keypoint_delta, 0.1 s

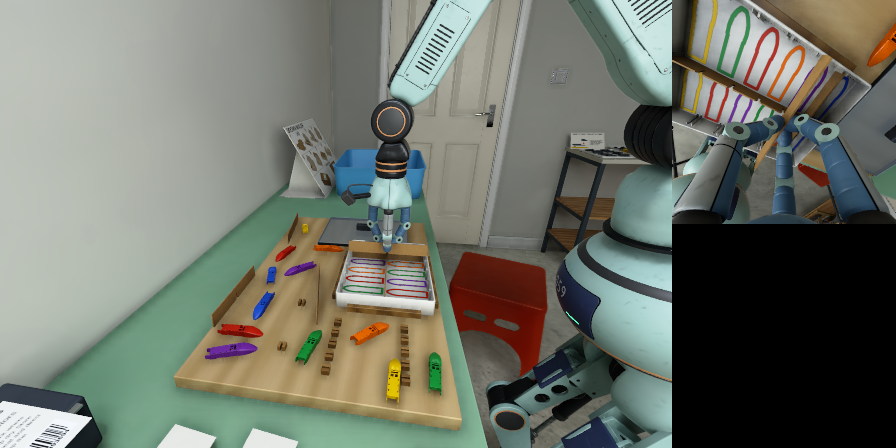R 104 300 602, 0 100 0, 19 0 98, 0, tips 0 -7 146, 5 4 146, -5 4 146. Base. Camera 1181, -1 39 92, 100 2 0

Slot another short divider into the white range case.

R500508500493500466507500534t500527481i473479473m526478474 B500500500
